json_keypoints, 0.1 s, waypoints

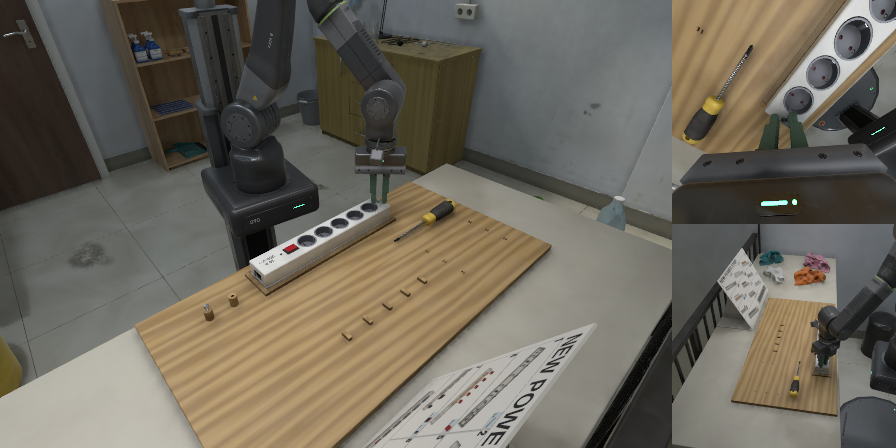R 382 175 73, 0 0 -100, -60 -80 0, 14. Base. Camera 1012 -306 556, -71 41 -58, 52 86 -3
{"arm": {"points": [381.4, 175.2, 193.1, 391.9, 188.5, 73.2, 371.6, 161.5, 73.1]}, "base": [0.0, 0.0, 0.000]}

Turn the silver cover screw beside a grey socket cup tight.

{"arm": {"points": [381.8, 174.9, 192.7, 376.4, 190.7, 72.7, 387.3, 158.7, 72.8]}, "base": [0.0, 0.2, 0.000]}
